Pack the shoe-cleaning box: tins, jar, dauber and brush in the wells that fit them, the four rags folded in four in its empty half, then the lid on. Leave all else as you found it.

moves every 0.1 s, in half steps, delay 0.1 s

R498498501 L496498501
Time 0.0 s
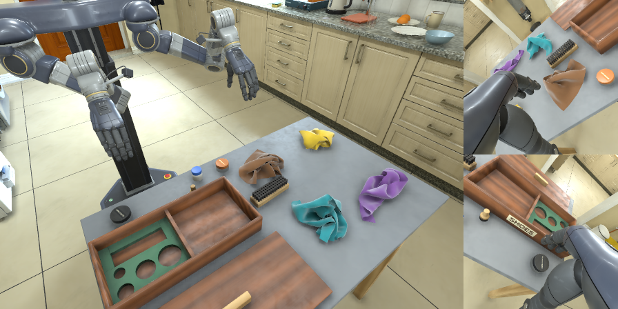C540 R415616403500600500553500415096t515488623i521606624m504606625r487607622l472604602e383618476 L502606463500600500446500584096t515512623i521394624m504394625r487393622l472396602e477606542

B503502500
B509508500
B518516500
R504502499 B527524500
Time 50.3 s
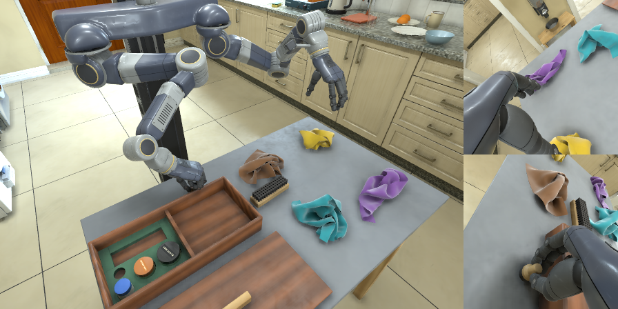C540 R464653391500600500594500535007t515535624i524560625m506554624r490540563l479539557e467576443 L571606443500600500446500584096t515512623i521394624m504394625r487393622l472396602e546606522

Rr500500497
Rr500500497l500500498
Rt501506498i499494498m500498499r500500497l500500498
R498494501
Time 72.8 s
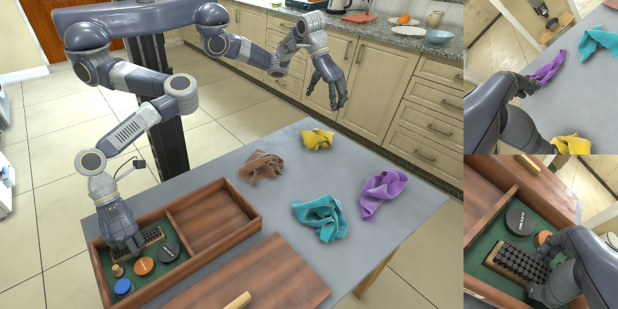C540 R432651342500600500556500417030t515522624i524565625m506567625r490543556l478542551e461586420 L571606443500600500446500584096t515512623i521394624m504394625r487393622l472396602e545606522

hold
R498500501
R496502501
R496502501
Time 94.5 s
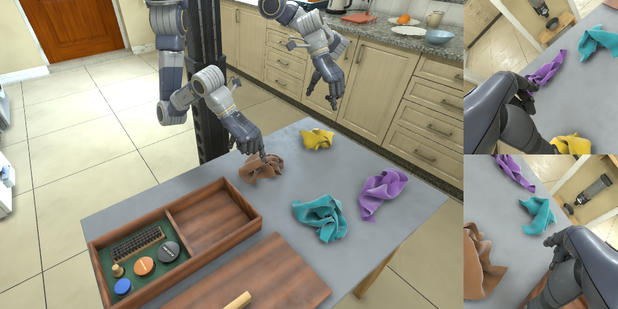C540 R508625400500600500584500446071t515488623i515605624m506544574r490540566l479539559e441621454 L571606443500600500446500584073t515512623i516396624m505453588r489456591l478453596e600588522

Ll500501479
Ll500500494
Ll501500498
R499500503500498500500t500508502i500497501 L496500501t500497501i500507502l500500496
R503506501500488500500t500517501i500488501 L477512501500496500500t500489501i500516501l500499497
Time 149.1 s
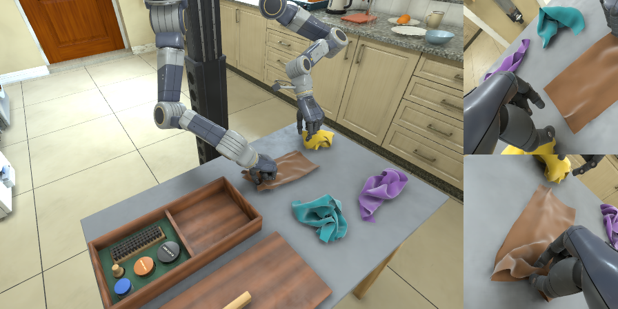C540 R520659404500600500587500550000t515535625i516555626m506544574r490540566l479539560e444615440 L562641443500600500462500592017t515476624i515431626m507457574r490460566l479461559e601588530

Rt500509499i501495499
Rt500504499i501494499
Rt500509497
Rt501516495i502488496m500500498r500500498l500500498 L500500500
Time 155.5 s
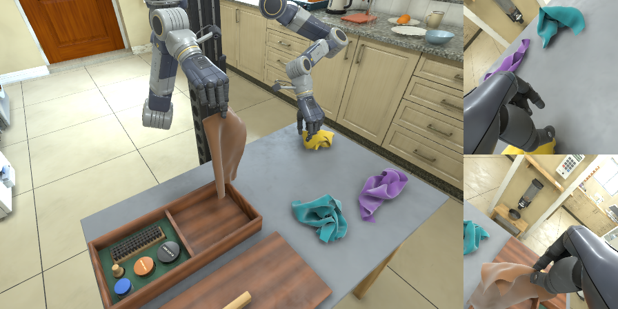C540 R490581384516597480560474424000t514537626i516552626m506545563r490543556l478542551e436607430 L562641442500600500462500592017t515476624i515431626m507457574r490460566l479461559e601588530

R471500482500506500500
R471500482500506500500
R469500483
R469500483498504501500
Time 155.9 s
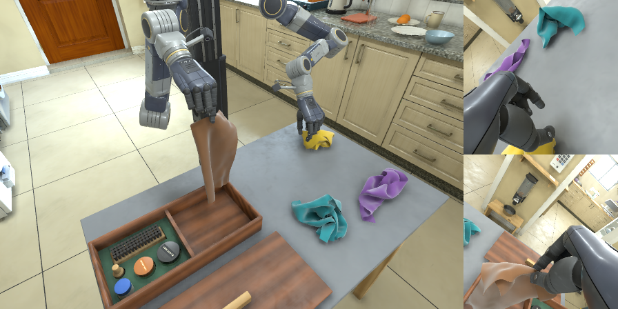C540 R483581380515597480557475422000t514537626i516552626m506545563r490543556l478542551e434608431 L562641442500600500462500592017t515476624i515431626m507457574r490460566l479461559e601588530

R473500484498506501500
R482500491
hold
hold
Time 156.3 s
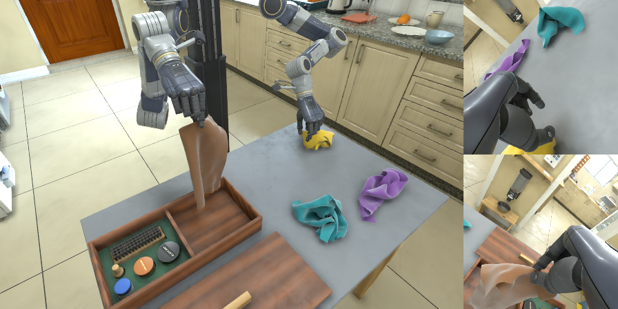C540 R478581376514597479554474420000t514537626i516552626m506545563r490543556l478542551e433608431 L562641442500600500462500592017t515476624i515431626m507457574r490460566l479461559e601588530

R501498502
hold
hold
hold
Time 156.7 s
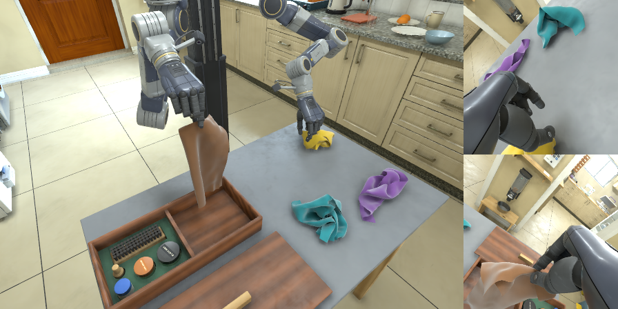C540 R478581376514597478554474420000t514537626i516552626m506545563r490543556l478542551e433608431 L562641442500600500462500592017t515476624i515431626m507457574r490460566l479461559e601588530

hold
hold
hold
hold
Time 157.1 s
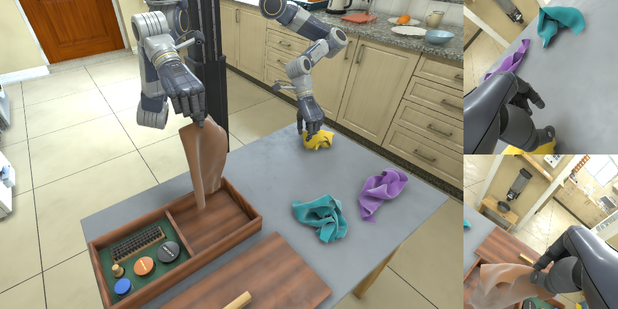C540 R478581376514597478554474420000t514537626i516552626m506545563r490543556l478542551e433608431 L562641442500600500462500592017t515476624i515431626m507457574r490460566l479461559e601588530

hold
hold
hold
hold
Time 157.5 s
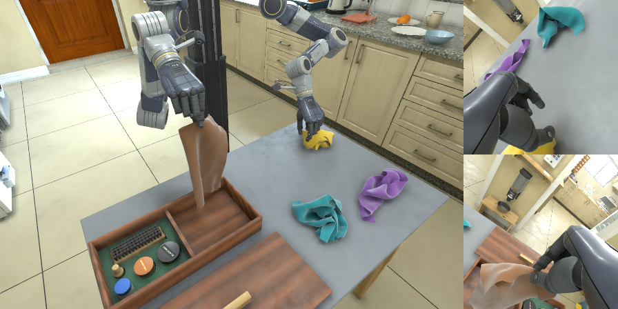C540 R478581376514597478554474420000t514537626i516552626m506545563r490543556l478542551e433608431 L562641442500600500462500592017t515476624i515431626m507457574r490460566l479461559e601588530

hold
hold
hold
hold
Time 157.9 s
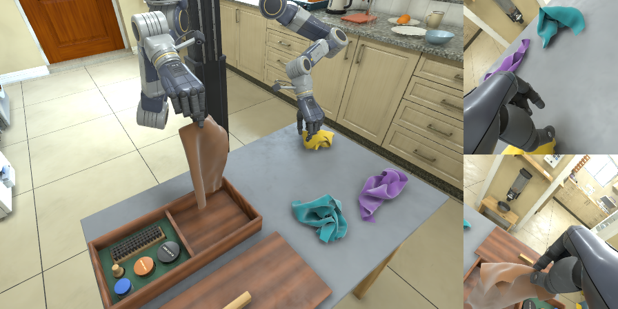C540 R478581376514597478554474420000t514537626i516552626m506545563r490543556l478542551e433608431 L562641442500600500462500592017t515476624i515431626m507457574r490460566l479461559e601588530

R495512504502504499500
R491524503502510499500
R489528504500510500500
R487528504500510500500
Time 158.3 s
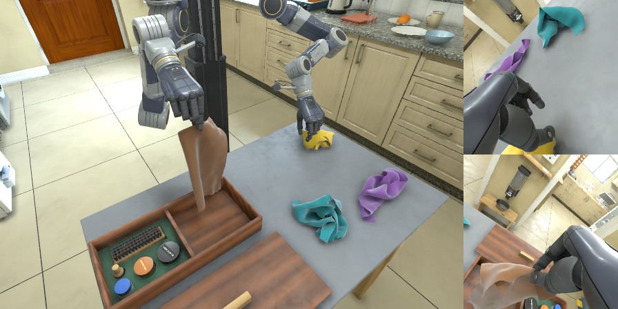C540 R477585376514597479551475418000t514537626i516552626m506545563r490543556l478542551e433611436 L562641442500600500462500592017t515476624i515431626m507457574r490460566l479461559e601588530

R487528504501512502500
R489526506501510502500
R490524508503506501500
R491522510
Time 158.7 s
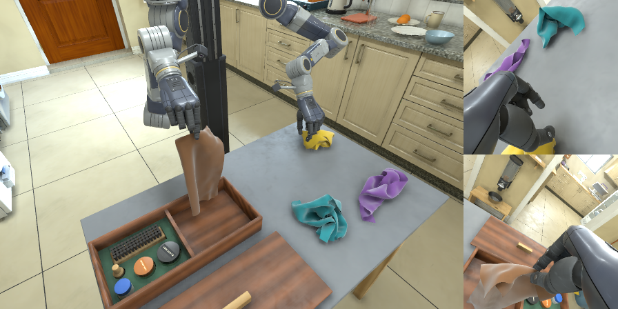C540 R474591377511597479545476414000t514537626i516552626m506545563r490543556l478542551e434615442 L562641442500600500462500592017t515476624i515431626m507457574r490460566l479461559e601588530

R491520510500502500500
R491518510500502500500
R492518509
R496520506503502501500e498508518
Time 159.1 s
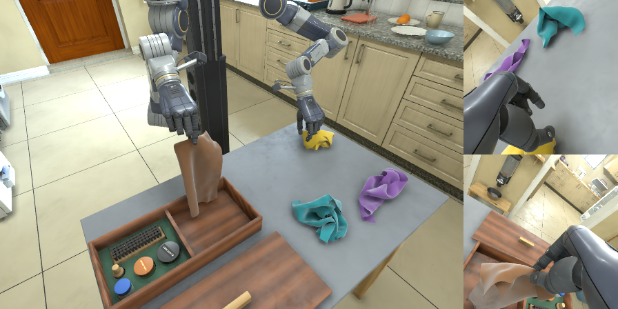C540 R473596379511597479543477413000t514537626i516552626m506545563r490543556l478542551e435617446 L562641442500600500462500592017t515476624i515431626m507457574r490460566l479461559e601588530

R500522500
R501524496503500501500
R505524490
R508522487
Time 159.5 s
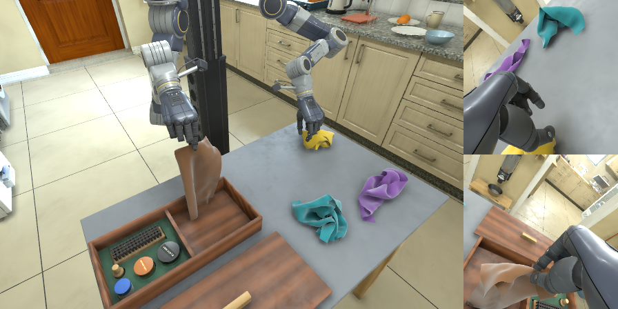C540 R473601378510598481543479412000t514537626i516552626m506545563r490543556l478542551e436619451 L562641442500600500462500592017t515476624i515431626m507457574r490460566l479461559e601588530

R509524484503498501500
R513524481
R514522478503498501500
R514522478503496501500
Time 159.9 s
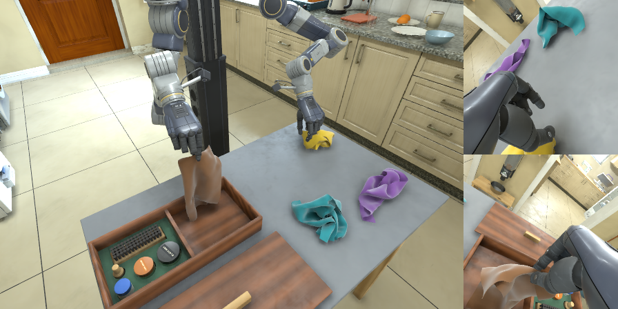C540 R475607374509598483544481412000t514537626i516552626m506545563r490543556l478542551e436619451 L562641442500600500462500592017t515476624i515431626m507457574r490460566l479461559e601588530

R516522478503496501500
R516524478503496501500
R513522477503496501500
R516522478503496501500
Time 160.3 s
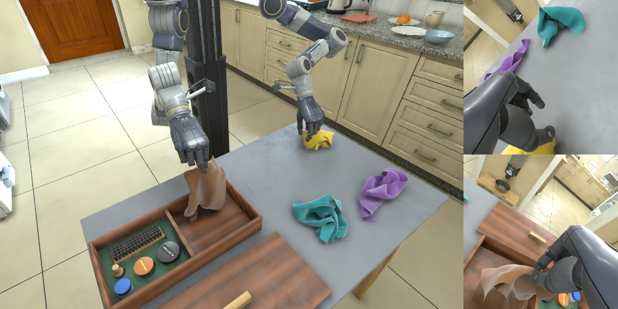C540 R479613369508599486547484414000t514537626i516552626m506545563r490543556l478542551e437618448 L562641442500600500462500592017t515476624i515431626m507457574r490460566l479461559e601588530

R516522478503498501500
R515522476501498502500
R515522476501496502500
R517520475503496501500
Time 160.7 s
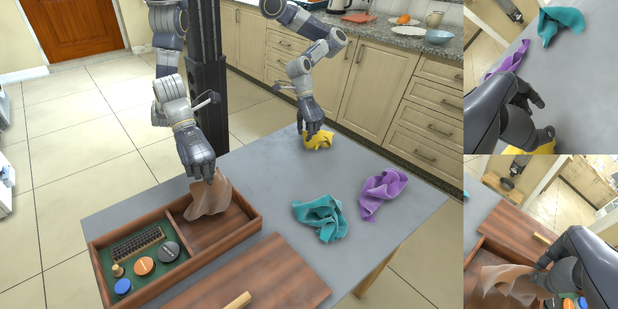C540 R482618363507599488550486414000t514537626i516552626m506545563r490543556l478542551e437617445 L562641442500600500462500592017t515476624i515431626m507457574r490460566l479461559e601588530

R518520477503498501500
R517520475501498502500
R517520475501496502500
R519518475503496501500
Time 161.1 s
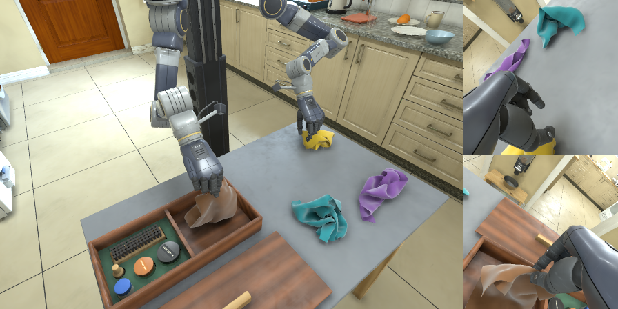C540 R486623357506599490552489415000t514537626i516552626m506545563r490543556l478542551e438615441 L562641442500600500462500592017t515476624i515431626m507457574r490460566l479461559e601588530

R519518475
R517520475502498499500
R517520475503496501500
R517518475
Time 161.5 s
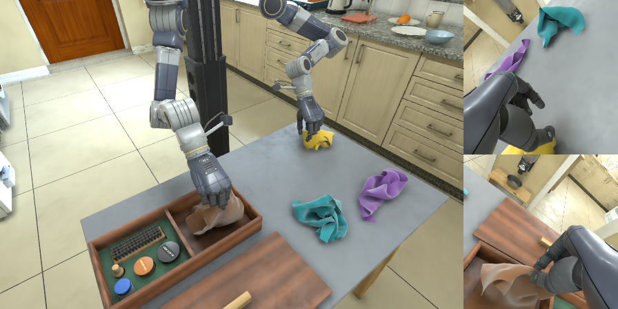C540 R491628351505600493554491416000t514537626i516552626m506545563r490543556l478542551e440612436 L562641442500600500462500592017t515476624i515431626m507457574r490460566l479461559e601588530

R517520475501498502500
R517518475501498502500e502484476
R510510486
hold
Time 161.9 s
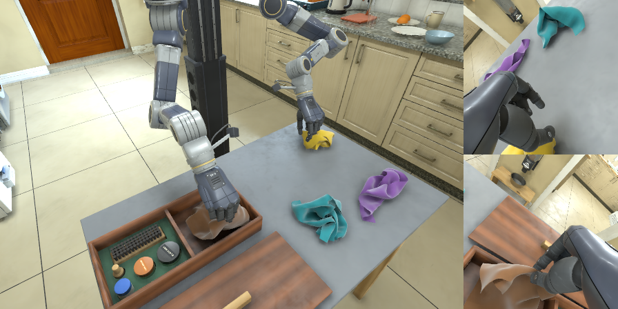C540 R494632346504600494556493417000t514537626i517552626m506545563r490543556l478542551e440610432 L562641442500600500462500592017t515476624i515431626m507457574r490460566l479461559e601588530

hold
hold
hold
hold
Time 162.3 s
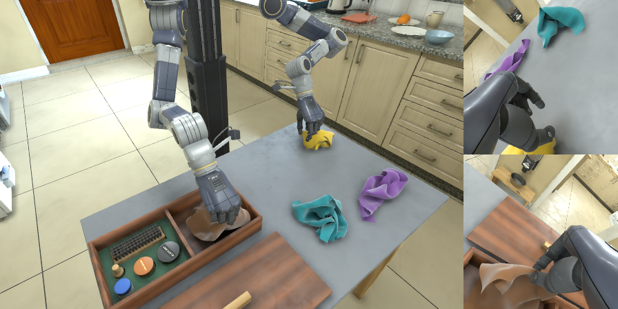C540 R494632345504600494556493417000t514537626i517552626m506545563r490543556l478542551e440610432 L562641443500600500462500592017t515476624i515431626m507457574r490460566l479461559e601588530

R501498502
R501498504
hold
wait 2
R491498511502500499500
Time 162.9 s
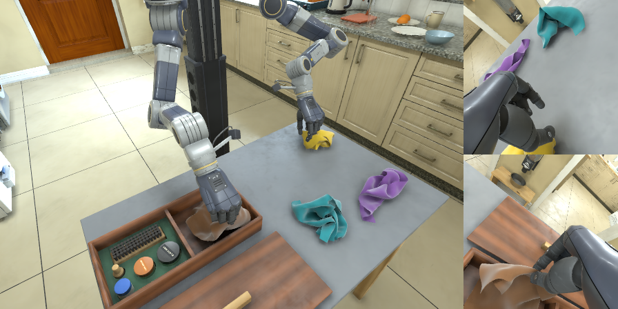C540 R495632345504600494556493417000t514537626i517552626m506545563r490543556l478542551e440610432 L562641442500600500462500592017t515476624i515431626m507457574r490460566l479461559e601588530

R484496520503500501500
R480496523503500501500
R483496525503498501500
R481498525503500501500
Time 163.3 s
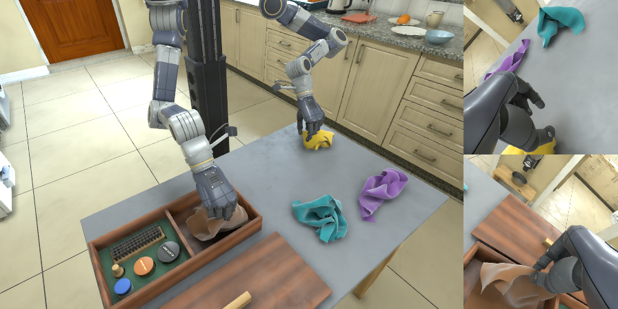C540 R492632349503600495556494417000t514537626i517552626m506545563r490543556l478542551e439611434 L562641442500600500462500592017t515476624i515431626m507457574r490460566l479461559e601588530

R481500525503500503500
R481502525
R481504525503500501500
R480506528503500501500
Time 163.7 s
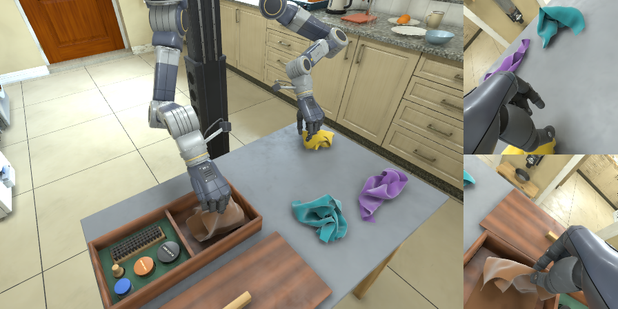C540 R487632355502600497556497417000t514537626i517552626m506545563r490543556l478542551e438614439 L562641442500600500462500592017t515476624i515431626m507457574r490460566l479461559e601588530

R480508528503500501500
R480510528503500503500
R481508525
R489504516503500501500
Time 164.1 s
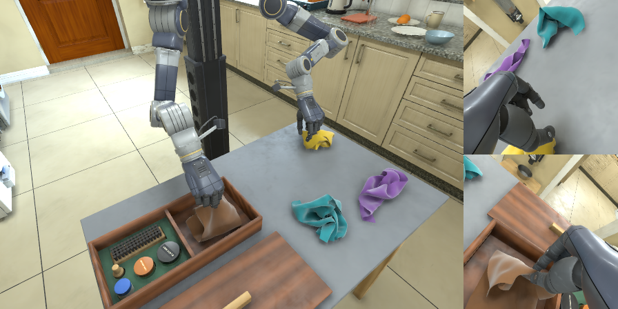C540 R484634360501600499556499417000t514537626i517552626m506545563r490543556l478542551e437616444 L562641443500600500462500592017t515476624i515431626m507457574r490460566l479461559e601588530

hold
hold
hold
R499498503
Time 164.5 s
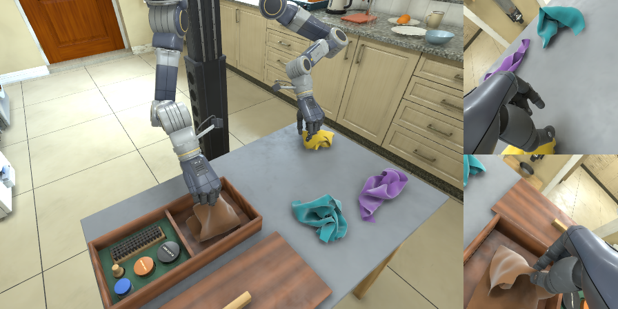C540 R482635362500600500556500417000t514537626i517552626m506545563r490543556l478542551e437617445 L562641442500600500462500592017t515476624i515431626m507457574r490460566l479461559e601588530

hold
hold
hold
R498476507497500497500
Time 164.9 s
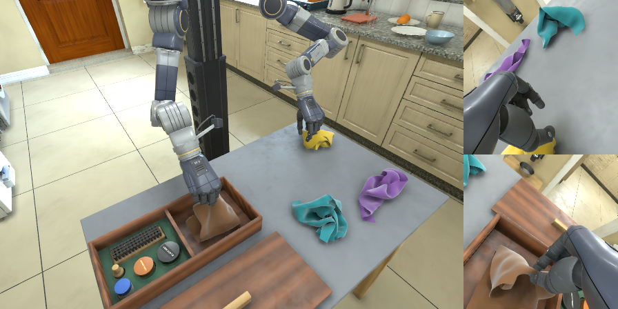C540 R482634362500600500556500417000t514537626i517552626m506545563r490543556l478542551e437617445 L562641443500600500462500592017t515476624i515431626m507457574r490460566l479461559e601588530

R496452512494500496500
R495444516492500494500
R497444516492500494500
R496444514494500496500
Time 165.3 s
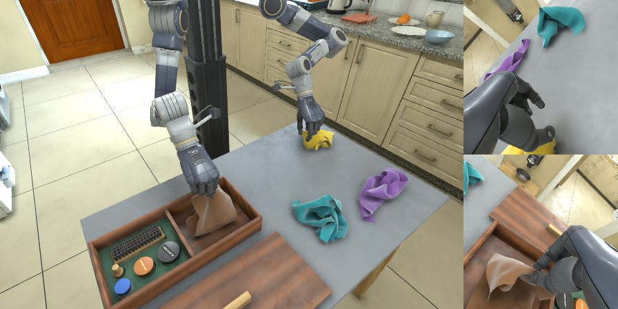C540 R482626364503600496556495417000t514537626i517552626m506545563r490543556l478542551e437617446 L562641442500600500462500592017t515476624i515431626m507457574r490460566l479461559e601588530

R496444514492500496500
R494444515492500494500e490494489
R495442516494500494500e487492487
R494440519494500496500
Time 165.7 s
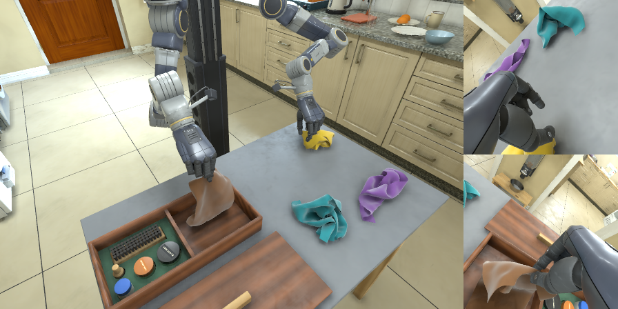C540 R481612367507599489556487418000t514537626i517552626m506545563r490543556l478542551e435616443 L562641442500600500462500592017t515476624i515431626m507457574r490460566l479461559e601588530

R490440520494500496500
R490440520494500496500
R489438523495500497500
R489438523495500497500
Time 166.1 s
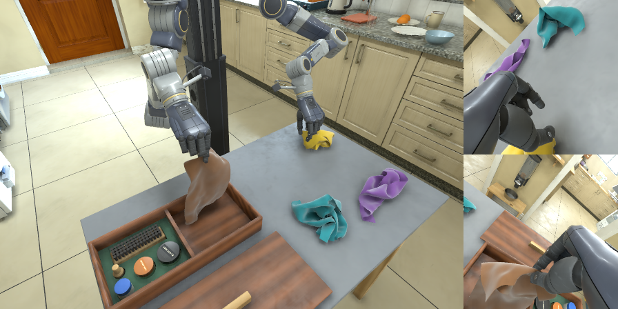C540 R479601370510598485555482418000t514537626i516552626m506545563r490543556l478542551e434614440 L562641443500600500462500592017t515476624i515431626m507457574r490460566l479461559e601588530

R489440523494500496500
R489444525496498495500
R487452525497500497500
R486466526497502499500
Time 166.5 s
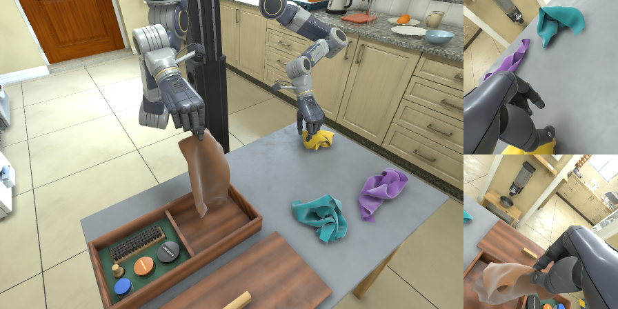C540 R477588375513597481555477420000t514537626i516552626m506545563r490543556l478542551e432610435 L562641442500600500462500592017t515476624i515431626m507457574r490460566l479461559e601588530

R484480527
R482490529500502500500
R481494530
R481498530500502500500
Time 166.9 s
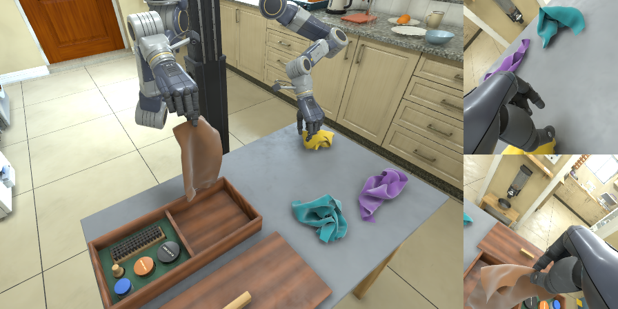C540 R474582380513597480553476419000t514537626i516552626m506545563r490543556l478542551e431609434 L562641442500600500462500592017t515476624i515431626m507457574r490460566l479461559e601588530

R482498529
R484502529500502500500
R486506526e491508516
R486512522503502501500
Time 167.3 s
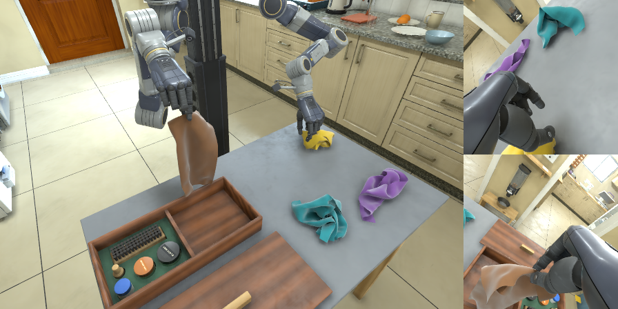C540 R470583387513597479552475418000t514537626i516552626m506545563r490543556l478542551e429611438 L562641442500600500462500592017t515476624i515431626m507457574r490460566l479461559e601588530

R489520516
R492526513503500501500
R494528513503500501500
R494528513503500501500
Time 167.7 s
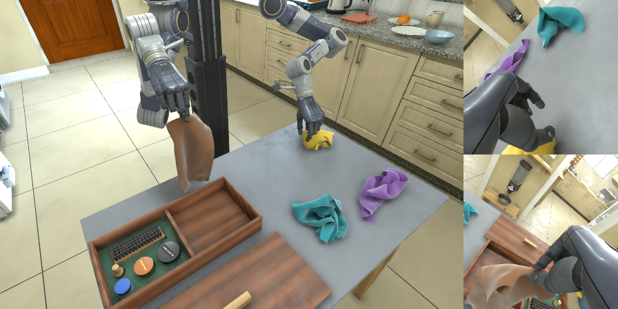C540 R467588390512597481552477417000t514537626i517552626m506545563r490543556l478542551e430615444 L562641442500600500462500592017t515476624i515431626m507457574r490460566l479461559e601588530

R495528510503500501500
R496516506
R497504503
hold
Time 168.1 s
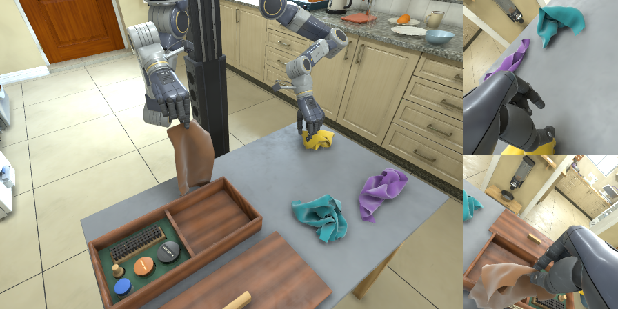C540 R466592392512598482552479417000t514537626i517552626m506545563r490543556l478542551e432618449 L562641443500600500462500592017t515476624i515431626m507457574r490460566l479461559e601588530

hold
hold
hold
hold
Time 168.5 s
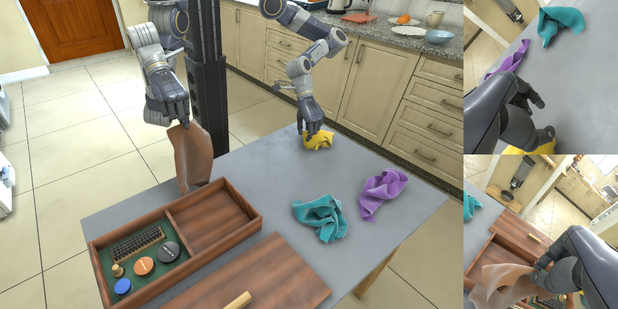C540 R466593392512598482552479417000t514537626i516552626m506545563r490543556l478542551e432618449 L562641442500600500462500592017t515476624i515431626m507457574r490460566l479461559e601588530

hold
hold
hold
hold
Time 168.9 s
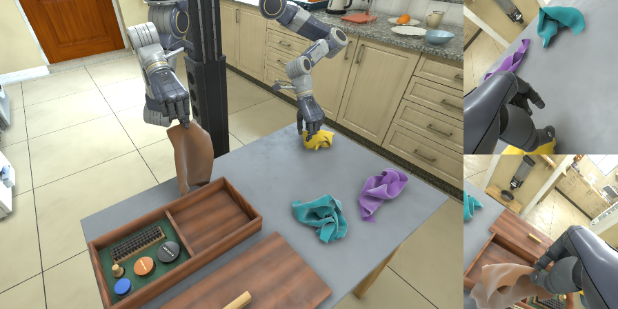C540 R466593392512598482552479417000t514537626i517552626m506545563r490543556l478542551e432618449 L562641442500600500462500592017t515476624i515431626m507457574r490460566l479461559e601588530

hold
hold
R508504491501498502500
R514510480
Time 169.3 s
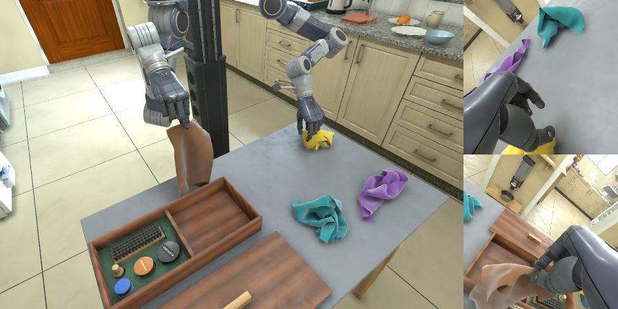C540 R466593392512598482552479417000t514537626i517552626m506545563r490543556l478542551e432618449 L562641442500600500462500592017t515476624i515431626m507457574r490460566l479461559e601588530

R515514476
R515514476502500499500
R516512478502498499500
R515510476501498502500
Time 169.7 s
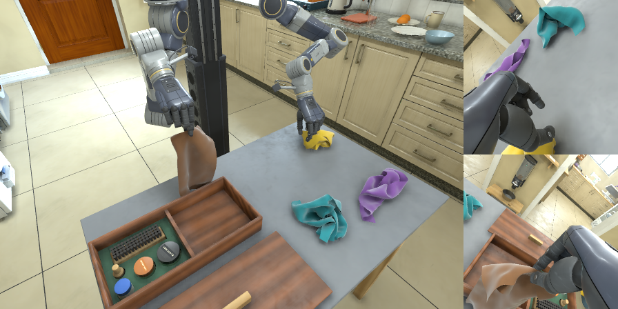C540 R470596387511598484553481417000t514537626i516552626m506545563r490543556l478542551e433617448 L562641442500600500462500592017t515476624i515431626m507457574r490460566l479461559e601588530

R515510476
R517508475
R516508473500498500500
R516508473503498501500
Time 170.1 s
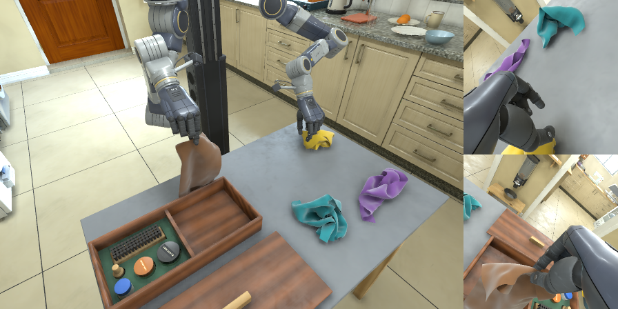C540 R474598380510598485554482418000t514537626i517552626m506545563r490543556l478542551e434616445 L562641442500600500462500592017t515476624i515431626m507457574r490460566l479461559e601588530

R516508473
R517508475
R517508475501498502500
R516510473
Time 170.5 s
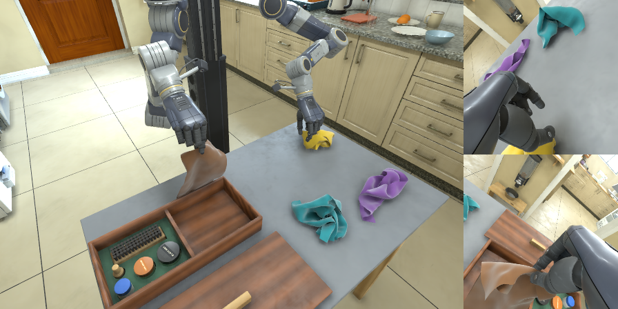C540 R478601374509599487555484418000t514537626i517552626m506545563r490543556l478542551e434615441 L562641442500600500462500592017t515476624i515431626m507457574r490460566l479461559e601588530

R516512473500500500500
R516514473502500499500
R517516475503500501500
R517518475
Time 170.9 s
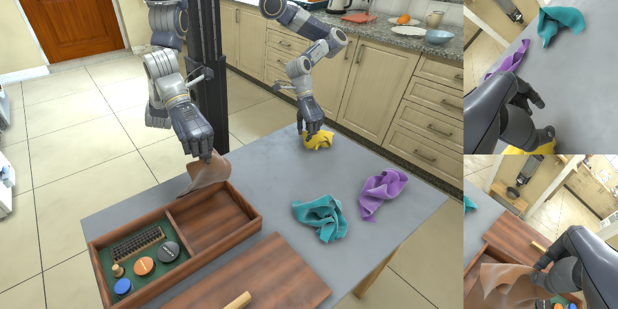C540 R481603368509599488556485418000t514537626i517552626m506545563r490543556l478542551e435613439 L562641442500600500462500592017t515476624i515431626m507457574r490460566l479461559e601588530

R518518473
R518518473501500502500
R517518475e499490485
R515520476500500500500
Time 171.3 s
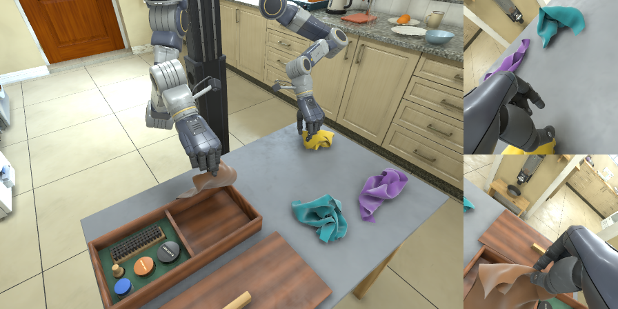C540 R486608362507599490556487418000t514537626i517552626m506545563r490543556l478542551e437612436 L562641442500600500462500592017t515476624i515431626m507457574r490460566l479461559e601588530

R513522477502500499500
R514522480503500501500
R513522481
R513524481
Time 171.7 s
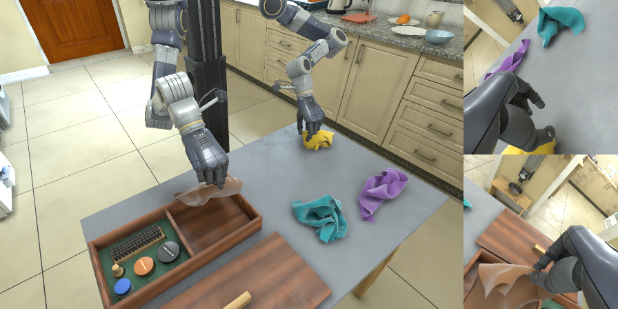C540 R489613356507599491556489418000t514537626i517552626m506545563r490543556l478542551e437611434 L562641442500600500462500592017t515476624i515431626m507457574r490460566l479461559e601588530

R513526481501500502500
R513524481
R513524481
R511526484502500499500
